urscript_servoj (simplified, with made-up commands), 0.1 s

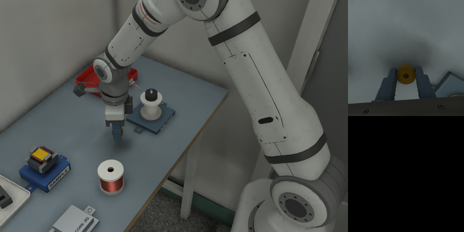R joints 20 37 109 0 35 -44, 538 -170 45, -1 0 -100, 41 -91 0, 29. Torso joints 484. Base. Camera 188 480 821, 20 -69 -70, -94 -33 5
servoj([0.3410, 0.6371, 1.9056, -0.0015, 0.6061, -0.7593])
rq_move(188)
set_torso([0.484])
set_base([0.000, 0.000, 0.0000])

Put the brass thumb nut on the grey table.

servoj([0.3408, 0.6795, 1.9050, -0.0007, 0.5646, -0.6638])
rq_move(255)
